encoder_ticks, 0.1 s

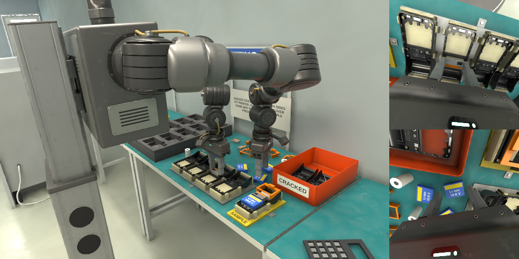R joints 84 11 -115 87 -63 -4 48, 508 -105 50, 0 0 -100, -88 -48 0, 61. L joints 89 -10 -124 103 -57 -8 -153, 367 -12 56, -1 0 -100, -11 99 0, 41. Torso joints 693. Base. Camera -121 -793 553, 44 83 -34, 87 -49 -8
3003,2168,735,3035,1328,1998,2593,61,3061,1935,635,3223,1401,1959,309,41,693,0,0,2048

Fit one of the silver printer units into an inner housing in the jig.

3007,2170,737,3040,1325,1998,2596,61,3053,1937,637,3220,1396,1953,305,31,691,0,0,2048
